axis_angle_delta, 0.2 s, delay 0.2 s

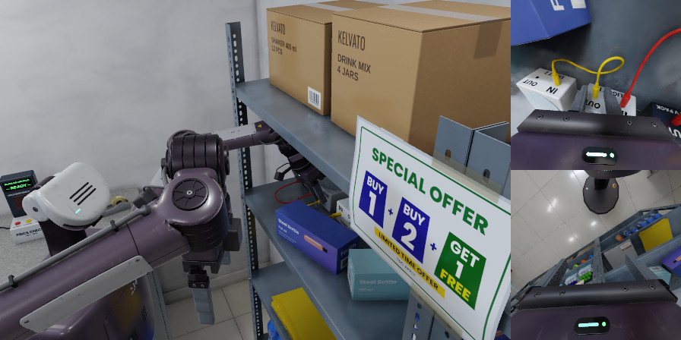R 361 -101 1575, 0 0 -100, 0 100 0, 110. L 527 576 1296, 43 -8 -90, -45 84 -30, 30. Base. Camera 505 -536 2012, -14 87 -48, 99 13 -6

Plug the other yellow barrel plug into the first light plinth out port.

right position: 0.1 0.0 0.0
left position: -0.8 -0.3 1.4; rotation: 0.64 -0.77 0.00 5.7
